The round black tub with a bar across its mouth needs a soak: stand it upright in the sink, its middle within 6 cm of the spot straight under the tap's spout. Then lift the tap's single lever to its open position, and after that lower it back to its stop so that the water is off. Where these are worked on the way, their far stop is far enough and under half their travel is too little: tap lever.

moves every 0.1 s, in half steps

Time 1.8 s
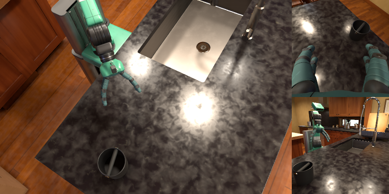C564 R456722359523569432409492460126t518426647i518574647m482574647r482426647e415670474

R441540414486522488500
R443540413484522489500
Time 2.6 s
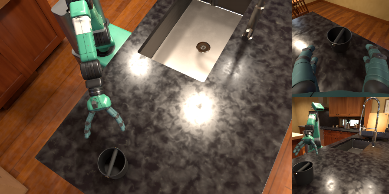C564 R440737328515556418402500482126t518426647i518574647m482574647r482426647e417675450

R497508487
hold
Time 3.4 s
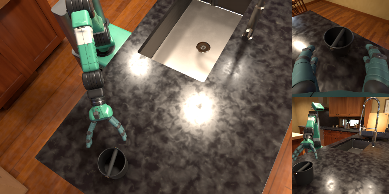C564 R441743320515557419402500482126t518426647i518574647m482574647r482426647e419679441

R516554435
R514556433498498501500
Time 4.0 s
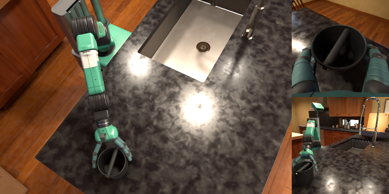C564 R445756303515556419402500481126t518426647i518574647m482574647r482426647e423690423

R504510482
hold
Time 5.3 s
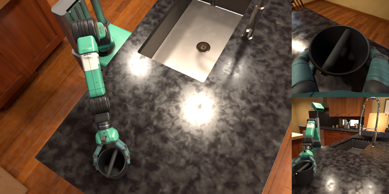C564 R446757301515556419402500481110t518436647i518562647m482562647r482438647e423692421

Rt500498500i500496500m500496500r500504500
Ri500501500m500496500r500499500
Rt500501500i500499500m500499500r500501500
Rt500510502i500488502m500489502r500513502
Rt500519502i500475502m500477502r500526502
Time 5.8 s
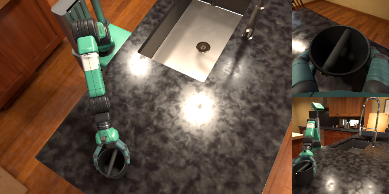C564 R446757301515556419402500481108t518437647i518561647m482559647r482439647e423692421

R500496500t500522501i500468500m500468500r500533500
R505476506t500520501i500468500r500532500
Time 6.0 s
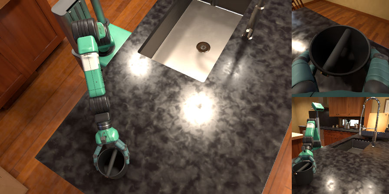C564 R445757301515556419402500481105t518439647i518560647m482559647r482441647e423692421

R513454517499498498500
R533440543499494498500m500468499
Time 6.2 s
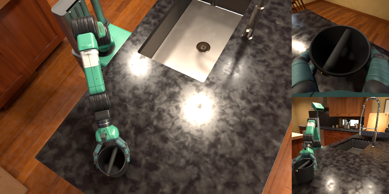C564 R447753303516556419402500481105t518439647i518560647m482559647r482441647e423690423

R548444566500490500500
R563456585500486500500
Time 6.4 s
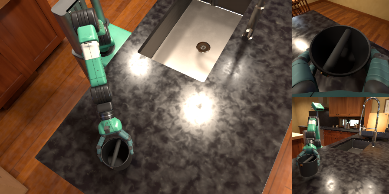C564 R453747311519556419403500477105t518439647i518560647m482559647r482441647e424686429

R567466594500484500500m500470500
R570476598500484500500
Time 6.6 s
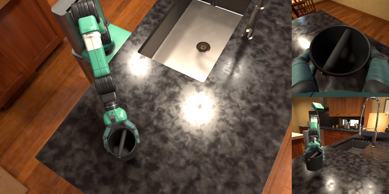C564 R459744320524556420404500471105t518439647i518560647m482559647r482441647e424682436

R571480599500482500500
R571484599500482500500m500469500
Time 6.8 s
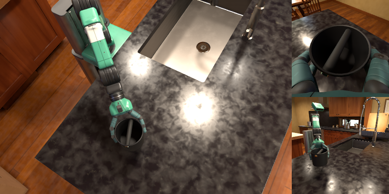C564 R466742330528556422406500466105t518439647i518560647m482559647r482441647e425679443

R572484601500480500500
R571488599500480500500
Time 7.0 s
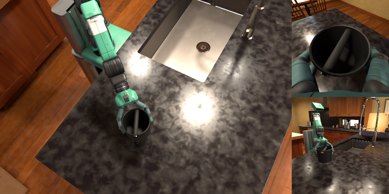C564 R473741340533555424409500460105t518439647i518560647m482559647r482441647e425676450

R571490602500480500500
R571490602500480500500
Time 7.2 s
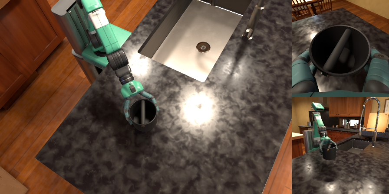C564 R480740350539555426411500453105t518439647i518560647m482559647r482441647e424674456

R571492602501478502500
R572494601501478502500
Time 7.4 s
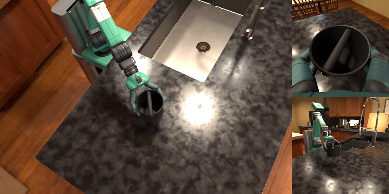C564 R486739360544556429415499447105t518439647i518560647m482559647r482441647e423673462

R571496602500476500500
R571496602502476499500
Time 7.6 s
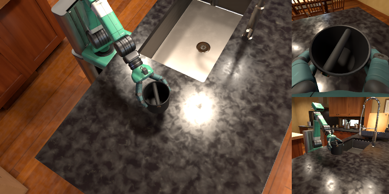C564 R493739370549555433420499440105t518439647i518560647m482559647r482441647e422672466

R571498602502476499500
R571502602502474499500
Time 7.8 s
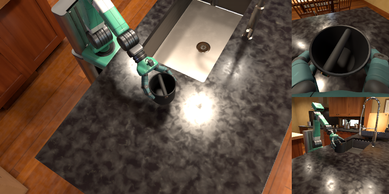C564 R500739380555556438425500434105t518439647i518560647m482559647r482441647e421671470

R571504602500474500500
R570506605500472500500
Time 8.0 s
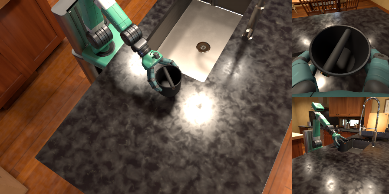C564 R507740390560556443431500427105t518439647i518560647m482559647r482441647e420671472

R569508603500472500500
R569512603502472499500
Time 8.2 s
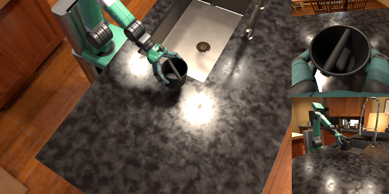C564 R513741400565556449438499421105t518439647i518560647m482559647r482441647e420671474

R569516603502472499500
R569520603502472499500
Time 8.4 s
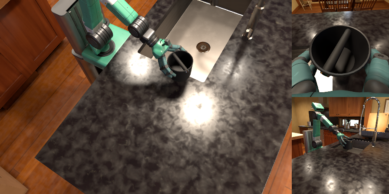C564 R518742408569556453444500417105t518439647i518560647m482559647r482441647e420671475

R568524602500472500500
R568528602500474500500
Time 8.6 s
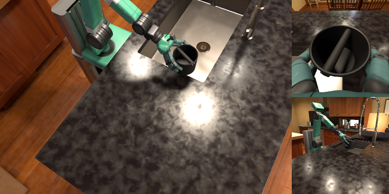C564 R526745420573556461454499411105t518439647i518560647m482559647r482441647e422671475

R568534602502474499500
R566540598502474499500
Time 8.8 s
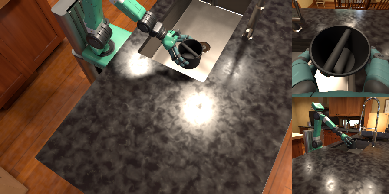C564 R533749430577556468461500408105t518439647i518560647m482559647r482441647e426671475

R564544597500474500500
R560550595500474500500
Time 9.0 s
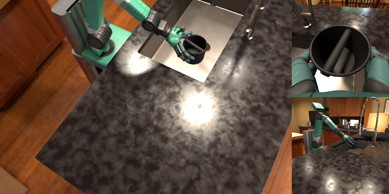C564 R539753440579556475470500405105t518439647i518560647m482559647r482441647e431672474

R558554592500476500500
R557562590500476500500
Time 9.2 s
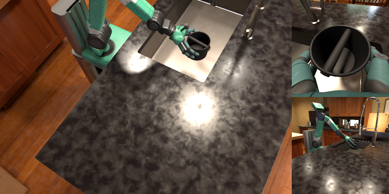C564 R545759449581556481477499403105t518439647i518560647m482559647r482441647e437674474

R556566586500478500500
R551572582500478500500
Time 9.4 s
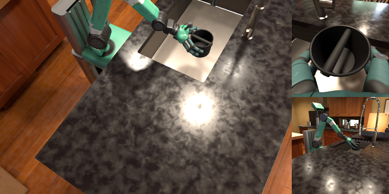C564 R550766458582556487485499401105t518439647i518560647m482559647r482441647e444676475

R549576581501478502500
R545578579501478502500
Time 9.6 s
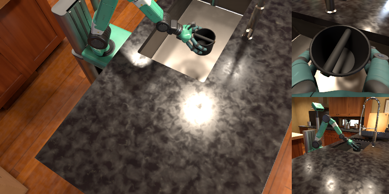C564 R554772464582556492490499400105t518439647i518560647m482559647r482441647e453679476

R544582577502478499500
R540584578502478499500
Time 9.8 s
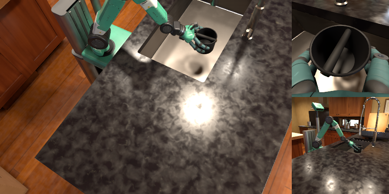C564 R558780472582557498498500400105t518439647i518560647m482559647r482441647e461684477

R537586575502480499500
R533588573500482500500
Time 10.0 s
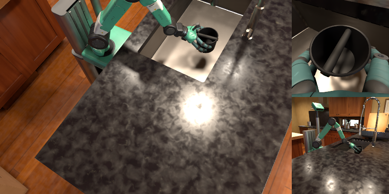C564 R562788480583556504505500400105t518439647i518560647m482559647r482441647e470689479

R530590568500482500500
R523584556502486499500
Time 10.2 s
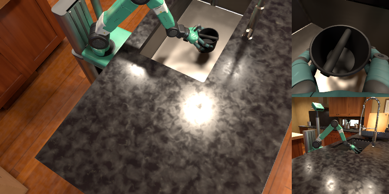C564 R566800489582556510512500401105t518439647i518560647m482559647r482441647e478696481

R514578542500490497500
R507562525499494498500
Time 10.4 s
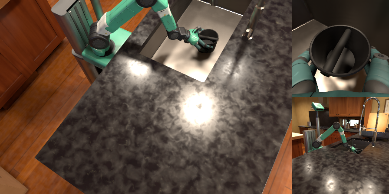C564 R567807493582556512515500401105t518439647i518560647m482559647r482441647e484702483

R503542510500496500500
R500520503
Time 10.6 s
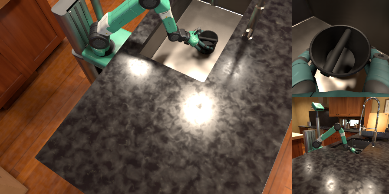C564 R568811493582556513516500401105t518439647i518560647m482559647r482441647e487706484

hold
hold
hold
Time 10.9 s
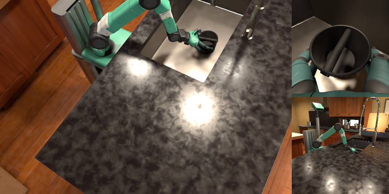C564 R568811493582556513516500401105t518439647i518560647m482559647r482441647e487706484

R500500500500500500500
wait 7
Rt500513501i500478501m500479501r500521501
Rt500504501i500494501m500494501r500506501
Rt500499500i500501500m500501500r500499500
Rt500497500i500503500m500503500r500497500
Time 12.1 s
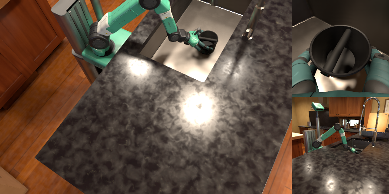C564 R568811493582556513516500401108t518438647i518562647m482561647r482440647e487706484

Rt500494500i500505500m500505500r500495500
Rt500487500i500512500m500513500r500486500
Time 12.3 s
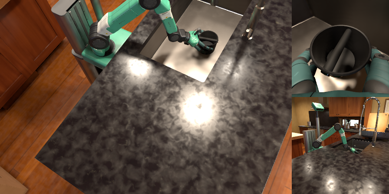C564 R568811493582556513516500401113t518436647i518565647m482563647r482438647e487706484

Rt500489500i500511500r500488500
Rt500494500i500507500
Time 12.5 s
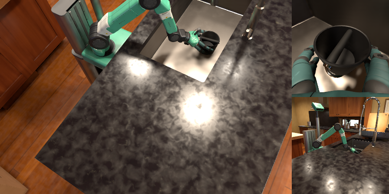C564 R568811493582556513516500401126t519426647i518574647m482573647r482427647e487706484

Ri500501500m500501500r500499500
Rt500501500i500499500
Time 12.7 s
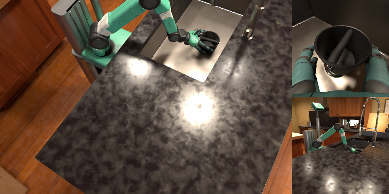C564 R568811493582555513516500401126t519425647i518575647m482575647r482426647e487706484

R497496500
R486484498501500502500i500499500
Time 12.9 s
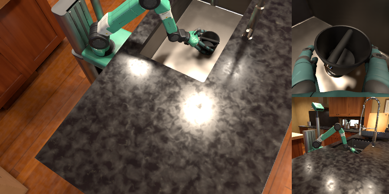C564 R567811493582556513516500401126t519426647i518574647m482574647r482426647e487706484

R474468495
R463452491504498505500
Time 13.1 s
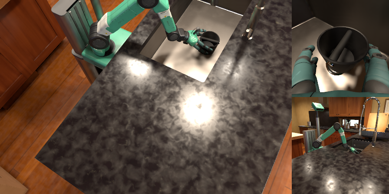C564 R565808493582556514516501401126t519426647i518574647m482574647r482426647e485703483

R463450491505498506500
R474466492
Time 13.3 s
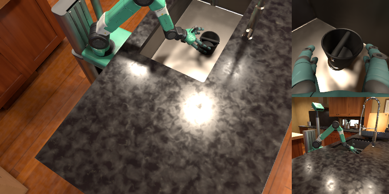C564 R561803492581557515517503401126t519426647i518574647m482574647r482426647e480698482

hold
hold
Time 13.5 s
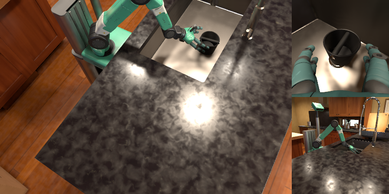C564 R560801492580558516517503401126t519426647i518574647m482574647r482426647e478696481

hold
R496494498t500501500i500499500m500499500r500501500
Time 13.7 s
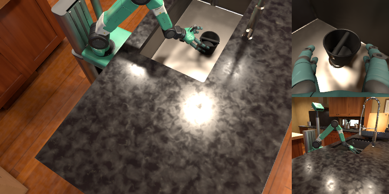C564 R560801492580558516517503401126t519426647i518574647m482574647r482426647e478696481

R475470491501500504500t500512500i500488500m500488500r500512500
R453442481505502509500
